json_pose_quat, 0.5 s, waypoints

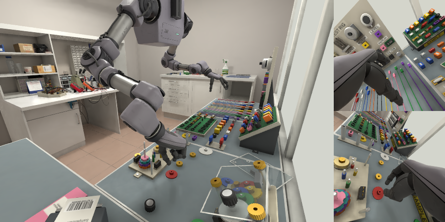R 349 -445 63, 2 5 -100, 49 87 5, 2, tips 15 34 124, 22 59 125, 5 43 73, -11 40 65, -27 38 59. L 290 320 189, 24 0 -97, -97 0 -24, 96, tips 15 12 123, 26 -105 124, 5 -106 125, -16 -106 122, -40 -102 103. Base. Camera 576 -824 391, -52 80 -31, 84 54 -1
{"right": {"position": [0.349, -0.445, 0.063], "rotation": [0.006, 0.256, 0.966, 0.025], "gripper": 0.002, "thumb": [0.015, 0.034, 0.124], "index": [0.022, 0.059, 0.125], "middle": [0.005, 0.043, 0.073], "ring": [-0.011, 0.040, 0.065], "little": [-0.027, 0.038, 0.059]}, "left": {"position": [0.290, 0.320, 0.189], "rotation": [0.086, -0.700, 0.703, -0.085], "gripper": 0.096, "thumb": [0.015, 0.012, 0.123], "index": [0.026, -0.105, 0.124], "middle": [0.005, -0.106, 0.125], "ring": [-0.016, -0.106, 0.122], "little": [-0.040, -0.102, 0.103]}, "base": [0.000, 0.000, 0.000]}

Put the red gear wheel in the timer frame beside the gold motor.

{"right": {"position": [0.348, -0.446, 0.048], "rotation": [0.006, 0.260, 0.965, 0.025], "gripper": 0.007, "thumb": [0.015, 0.031, 0.124], "index": [0.022, 0.062, 0.125], "middle": [0.005, 0.043, 0.074]}}
